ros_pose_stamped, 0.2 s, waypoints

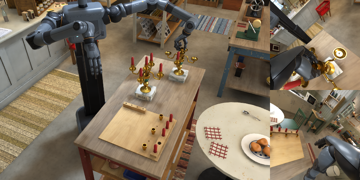R 607 -25 423, 0 0 -100, 100 0 0, 96, tips 17 -13 122, 29 106 123, 6 107 125, -18 107 121. L 339 676 273, 20 19 -96, 67 69 27, 21, tips 17 -27 123, 25 -65 125, 6 -65 124, -13 -42 57. Base. Camera 1791 -179 1205, -74 24 -63, 31 95 0
right_pose: {position: {x: 0.6069, y: -0.0248, z: 0.4235}, orientation: {x: 0.707, y: 0.707, z: -0.001, w: 0.000}}
right_gripper: {position: 0.0960}
right_thumb: {thumb_x: 0.0169, thumb_y: -0.0127, thumb_z: 0.1219}
right_index: {index_x: 0.0291, index_y: 0.1060, index_z: 0.1235}
right_middle: {middle_x: 0.0056, middle_y: 0.1070, middle_z: 0.1246}
right_ring: {ring_x: -0.0180, ring_y: 0.1068, ring_z: 0.1211}
left_pose: {position: {x: 0.3388, y: 0.6762, z: 0.2727}, orientation: {x: 0.374, y: 0.917, z: 0.128, w: 0.055}}
left_gripper: {position: 0.0206}
left_thumb: {thumb_x: 0.0173, thumb_y: -0.0275, thumb_z: 0.1233}
left_index: {index_x: 0.0251, index_y: -0.0646, index_z: 0.1247}
left_middle: {middle_x: 0.0056, middle_y: -0.0647, middle_z: 0.1236}
left_ring: {ring_x: -0.0135, ring_y: -0.0418, ring_z: 0.0571}
base: {forward: 0.0000, left: 0.0000, turn_left: 0.000}

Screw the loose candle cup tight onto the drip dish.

right_pose: {position: {x: 0.6064, y: -0.0250, z: 0.4238}, orientation: {x: 0.707, y: 0.707, z: 0.000, w: 0.000}}
right_thumb: {thumb_x: 0.0168, thumb_y: -0.0127, thumb_z: 0.1219}
left_pose: {position: {x: 0.3375, y: 0.6766, z: 0.2725}, orientation: {x: 0.578, y: 0.804, z: 0.116, w: 0.081}}
left_gripper: {position: 0.0056}
left_thumb: {thumb_x: 0.0180, thumb_y: -0.0398, thumb_z: 0.1202}
left_index: {index_x: 0.0251, index_y: -0.0596, index_z: 0.1233}
left_middle: {middle_x: 0.0056, middle_y: -0.0614, middle_z: 0.1226}
left_ring: {ring_x: -0.0134, ring_y: -0.0425, ring_z: 0.0564}
base: {forward: -0.0001, left: 0.0000, turn_left: 0.000}
